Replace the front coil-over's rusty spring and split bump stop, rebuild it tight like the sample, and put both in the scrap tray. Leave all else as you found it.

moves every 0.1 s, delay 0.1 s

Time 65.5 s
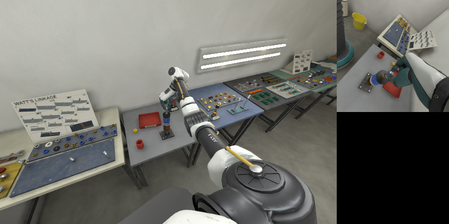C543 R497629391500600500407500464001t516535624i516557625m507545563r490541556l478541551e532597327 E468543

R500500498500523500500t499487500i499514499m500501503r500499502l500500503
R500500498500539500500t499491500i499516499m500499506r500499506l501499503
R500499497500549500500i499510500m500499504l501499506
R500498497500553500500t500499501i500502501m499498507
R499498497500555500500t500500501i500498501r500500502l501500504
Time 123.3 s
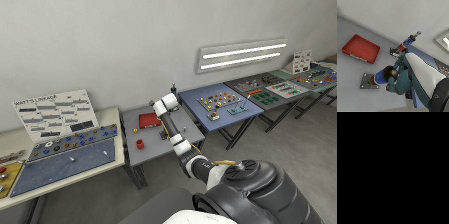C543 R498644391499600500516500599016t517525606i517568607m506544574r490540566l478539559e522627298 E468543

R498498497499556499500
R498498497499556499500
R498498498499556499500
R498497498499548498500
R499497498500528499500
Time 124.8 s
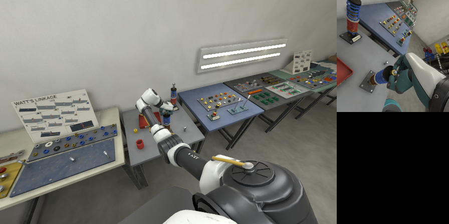C543 R498644390500600499590500543007t517531606i518562608m506544574r490540566l479539559e504613306 E468543

R499498499500480500500t500503500
R500498499500461500500t500501500i500499500
R501498499501448500500t501503498i501494497m500500498r500500499l500500499
R502498499501445500500t501505497i502490496m500500497r500500497l500500497
R501497500500445500500t501508496i502490495
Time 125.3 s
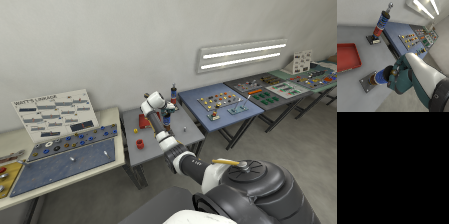C543 R498644391500600499546501589006t519532606i518562608m506544573r490540565l479539558e514624299 E468543

R501497500500445500500t500508496i502490495m500500497r500500497
R500497500501444501500t499510496i501490495m500500497r500500497l501501498
R500496500501445501500m500500497l501501498
R499496500500444500500m500500497r500500497l501501498
R500496501500444500500t500509495m500500497r500500497l500500498
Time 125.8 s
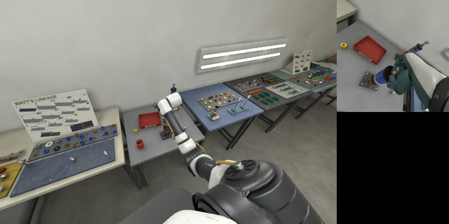C543 R498644391501600500455501589006t518532606i518562608m506544568r491540561l479540555e536626302 E468543

R499496501500444501500
R499496501500445501500m500500497r500501497l500500498
R499496501499445501500
R499495501499446501500
R499495500500450501500m500501498r499501499l500501499
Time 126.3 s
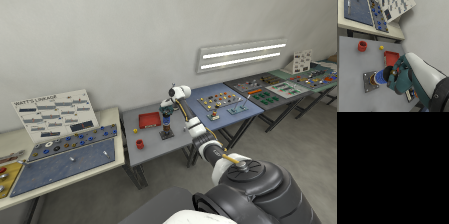C543 R497644392501600500401501514006t519532606i518561608m506544564r491541557l479540552e540613316 E468543

R499495500500456501500
R498495500500462500500
R498494500499475500500t498511496i502488494r500502499l500501499
R498494499499489500500
R499494499
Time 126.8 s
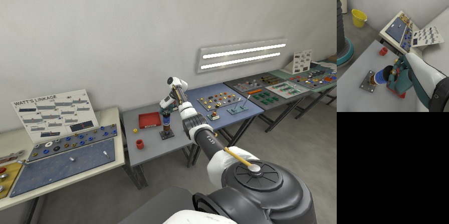C543 R497644391500600500408500462005t519533606i518561608m506545563r490543556l478542551e529599326 E468543

R499495499500500500500
hold
Rt499506497i501493496
R499496499500502500500t500501500i500499500
R499497499500504500500t500498500i500502500
R499498499500505500500t500496500i500504500
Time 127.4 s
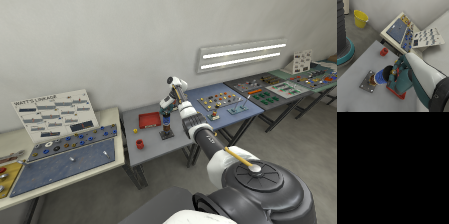C543 R497644391500600501407500463006t519532607i518562609m506545563r490543556l478542551e530600325 E468543

R499499500499511500500t499493500i499508499m500499502r500499502l500499501
R500499499499524499500t498492500i499508499m500499506r500498504l500498504
R501499498499536499500t498496500i499504499m500498507l501497504
R502498497500545500500t499500500m500499507r500499506l501498505
R501498497500550501500i500499500m500500506r500499505l500500503
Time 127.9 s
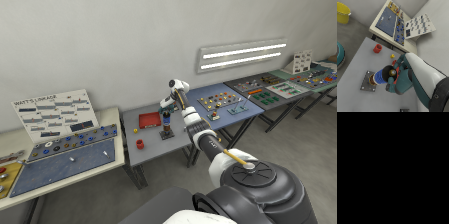C543 R498644392501600500400501492018t518524607i517570608m506543568r490541559l478540554e537608320 E468543

R500498497500554500500i500499500r500500504l500500503
R499498498500556500500r500500502l500500503
R499498498501556500500r500500502l500500502
R499498498501556500500
R500498498500556500500l501500501
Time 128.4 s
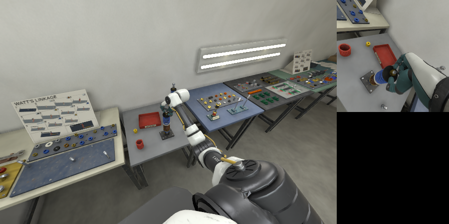C543 R498644391500600500441500580016t517525607i517569608m506543574r490541565l478539559e537625302 E468543

R500499498500556499500r500500501
R500499497499556499500
R499499497499556499500
R498498498500556499500
R498498498500556499500
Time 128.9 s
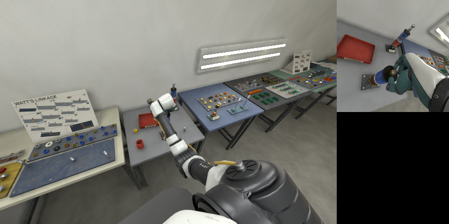C543 R498644391499600500532501595016t517525607i517569608m506543574r490540566l479539560e516625299 E468543

R498498498499556499500
R498498498499556499500
R498497497499540499500
R499497497500519499500
R500498497500505499500
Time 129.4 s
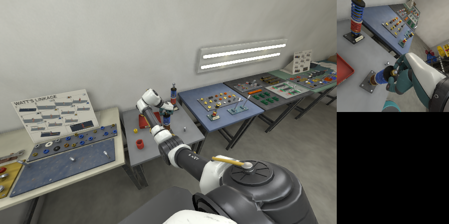C543 R498644390499600500592501540016t517525607i517569608m506543574r490540566l479539560e504613307 E468543

R500498498
hold
hold
R499498499500498500500t500505500i501495500
R500498499500497500500
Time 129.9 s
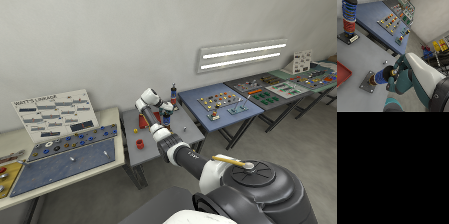C543 R498644391500600500592500538016t517525607i517569608m506543574r490540566l479539560e504612307 E468543

R500498499500496500500i501495500
R500498499500496501500i500495500
R500499498500496500500i500495500
R500499498500493500500t500501500i500495500
R500498499500477500500i500499499
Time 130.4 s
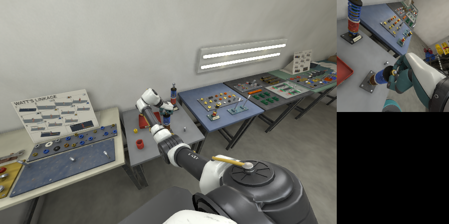C543 R498644391500600500590500545007t517530607i518561608m506543574r490540566l479539560e505614306 E468543

R500498499500459501500t500502498i501496498m500500499r500500499l500500499
R501498499500448500500t501506496i502492495m500500497r500500497l500500497
R501497499501445500500t501509495i502489494
R500497500501444500500m500500497r500500497
R500496500501445500500t500510496i502489494m500500497r500500497l501501498
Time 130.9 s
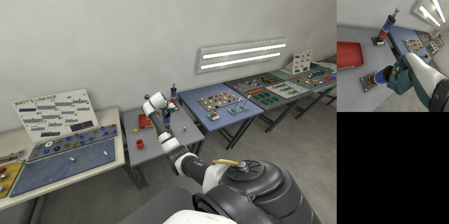C543 R498644391500600499534501594004t518532605i518560607m507543571r490540563l479539557e519626298 E468543

R499495500500445500500i502489495m500500497l501501498
R499495500500445500500m500500497r500500497l501501498
R499496500500444500500i502489494m500500497r500500497l500500498
R499496500500444501500
R499496500500445501500m500500497r499501497l500500498
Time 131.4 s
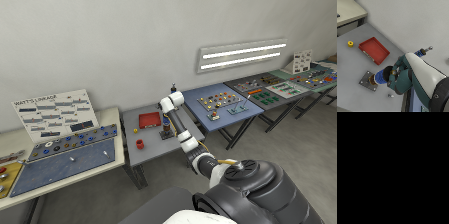C543 R498644391501600500443501582004t518533606i518559608m507543567r491540559l479540554e540624304 E468543

R499495500500445501500
R499495500500444501500
R499495500499446501500m500501498r500501499l500501499
R499495500499451501500
R499495500500458500500
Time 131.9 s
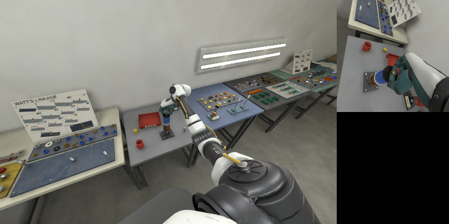C543 R497644391501600500400501502004t518533606i518559608m507544563r490541557l478541552e537609320 E468543

R499494500500464500500r500501499l500501499
R499494499500477500500
hold
hold
Rt499508496r500501500
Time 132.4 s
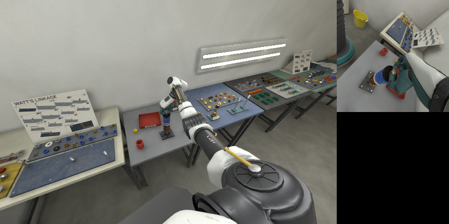C543 R497644391500600501408500462004t519533606i518560609m507544563r490542556l478542551e530599326 E468543

R499495499499502500500t499504498i501494497
R499496499499503500500t500499500i500501500r500499500
R499497499500504500500t500497501i500502500r500499500
R500498500500507499500t500496500i500504500
R500499499499519499500t499491501i499509499m500499503r500499502l500499502
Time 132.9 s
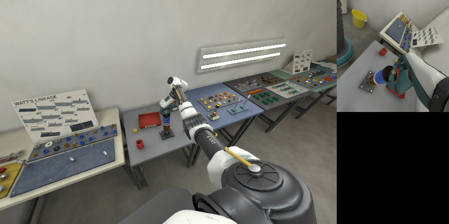C543 R497644392499600501406500465007t519531607i518561609m507544563r490542556l478542551e531601325 E468543

R501499498499532499500t498493501i499509499m500499507r500499504
R502499497500541500500t498497500i499505499m500498507l501498506
R502498497500549500500t499501499m500500506r500499507l500499503
R501498497500554500500i500499500m500500505l501498504
R499498498500555500500l501499503
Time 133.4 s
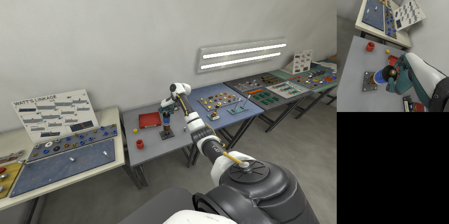C543 R498644392501600500404501528016t517525607i517569608m507543571r490540562l478540556e543617312 E468543

R498498498500555500500r500500502l501499503
R499498498500556500500m500501501
R500498498501556500500r500500501l500500501
R500499498500556500500l500500501
R499499497500556499500
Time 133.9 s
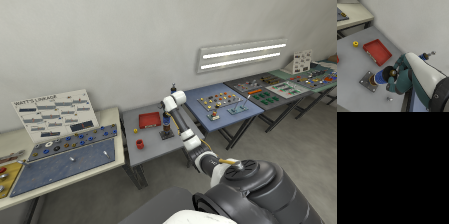C543 R498644391499600500468500595016t517525606i517569608m507544574r490540566l479539559e531627300 E468543

R499498498500556499500
R499498498500556499500
R499499498499557499500
R498498497499556499500
R497498497499557499500
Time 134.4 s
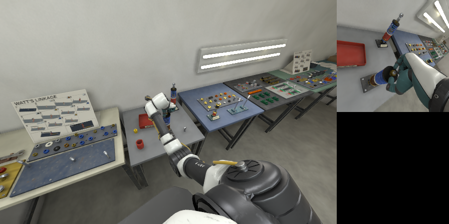C543 R498644391498600500559501580016t517525606i517569608m507544574r490540566l479539560e510621301 E468543

R498497497499548498500
R499497498499529499500
R500497498500510499500
hold
hold
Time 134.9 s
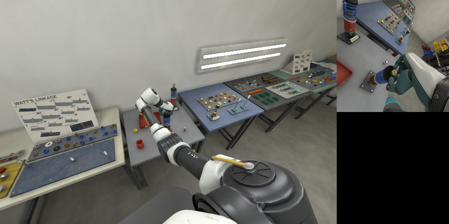C543 R498644390500600500593500538016t517525606i517569608m507544574r490540566l479539560e504612307 E468543

hold
hold
R499498499500498500500t500505500i500495500
R499498499500497501500
R500498499500497501500i501495500
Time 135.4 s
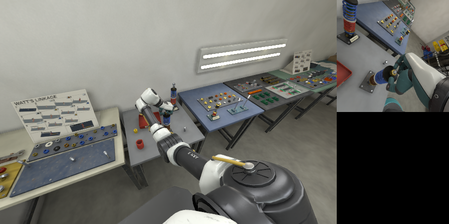C543 R498644390500600500592500540013t517527606i517567608m507544574r490540566l479539560e504613307 E468543

R500498499500497500500i501495500
R500499499500496500500t500501500i501495500
R500499499500492500500t500501500i500495500
R500498499500476500500t500502500i500500499
R500498499500458500500t500504500i500501500
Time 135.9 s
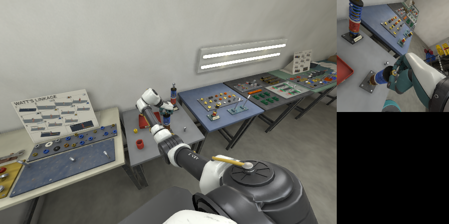C543 R498644391499600499587501549006t517531607i518561608m507544574r490540566l479539560e506616305 E468543

R501498499500448500500t501501499i501497499
R501498499501446500500t501504497i502492497m500500498r500500498l500501498
R501498500501445500500t501508495i502488494m500500497r500500497l501500497
R500497500500444500500t500510495m500500497
R500497500500444500500t500511495i501489494m500500497r500500497l501500497
